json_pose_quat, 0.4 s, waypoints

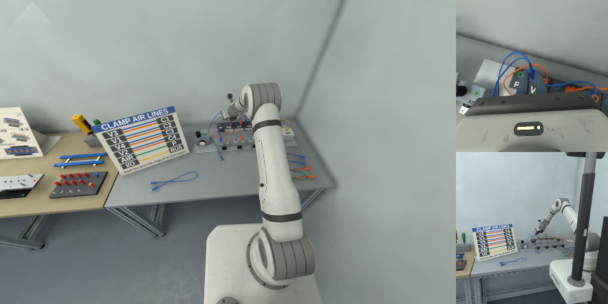R 838 123 136, 60 28 -75, 43 -90 1, 12. Base. Camera 1 147 755, 65 -3 -76, -4 -100 0
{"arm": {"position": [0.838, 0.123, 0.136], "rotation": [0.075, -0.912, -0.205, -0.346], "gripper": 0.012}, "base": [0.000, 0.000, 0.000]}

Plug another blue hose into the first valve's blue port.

{"arm": {"position": [0.830, 0.127, 0.137], "rotation": [0.086, -0.895, -0.201, -0.389], "gripper": 0.000}}
